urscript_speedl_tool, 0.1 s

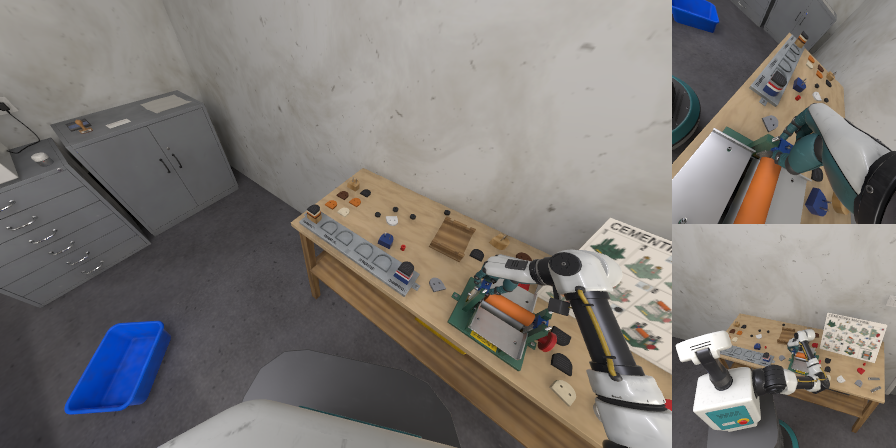R 420 595 284, 3 100 0, -75 2 66, 8, tips 15 31 124, 15 63 125, 7 45 62, -10 42 56, -22 41 51. Base. Camera 727, 0 75 66, 100 0 0

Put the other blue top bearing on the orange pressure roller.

speedl(in_tool([-0.001, 0.000, 0.021, 0.00, 0.00, 0.00]), a=5)
rq_move(255)
set_thumb([0.000, 0.000, 0.000])
set_index([0.000, 0.000, 0.000])
set_middle([0.000, 0.000, 0.000])
set_ring([0.000, 0.000, 0.000])
set_little([0.000, 0.000, 0.000])
set_base([0.000, 0.000, 0.00])
